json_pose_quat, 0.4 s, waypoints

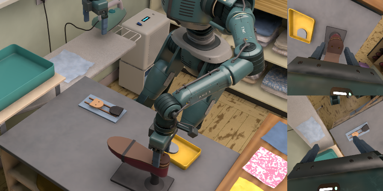R 375 -190 282, 0 0 -100, 0 100 0, 110. L 550 412 159, -1 0 -100, 93 37 -1, 62. Camera 1206 1000 1132, -53 -56 -64, -76 65 6
{"right": {"position": [0.375, -0.190, 0.282], "rotation": [0.000, 0.000, 1.000, 0.000], "gripper": 0.110}, "left": {"position": [0.550, 0.412, 0.159], "rotation": [0.004, -0.561, -0.828, 0.002], "gripper": 0.062}}

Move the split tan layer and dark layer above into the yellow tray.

{"left": {"position": [0.550, 0.412, 0.156], "rotation": [0.003, -0.561, -0.828, 0.002], "gripper": 0.035}}
